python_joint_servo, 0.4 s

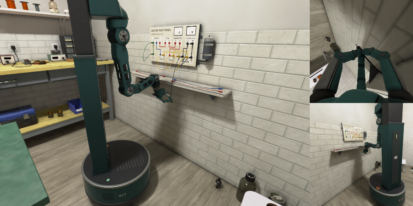R joints -25 0 106 -7 -95 26, 491 112 656, 80 -5 -59, 60 -1 80, 4, tips 0 -8 151, 10 6 152, -9 5 152. Torso joints 518. Base. Camera -40 -1054 1133, 30 88 -37, 95 -32 1
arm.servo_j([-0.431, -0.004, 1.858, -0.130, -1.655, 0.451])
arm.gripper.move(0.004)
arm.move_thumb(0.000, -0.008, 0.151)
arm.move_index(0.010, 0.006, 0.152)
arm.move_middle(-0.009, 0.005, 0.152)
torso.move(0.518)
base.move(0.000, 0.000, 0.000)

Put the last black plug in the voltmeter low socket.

arm.servo_j([-0.429, -0.011, 1.868, -0.129, -1.652, 0.445])
arm.gripper.move(0.000)
arm.move_thumb(0.000, -0.005, 0.150)
arm.move_index(0.003, 0.002, 0.148)
arm.move_middle(-0.002, 0.001, 0.148)
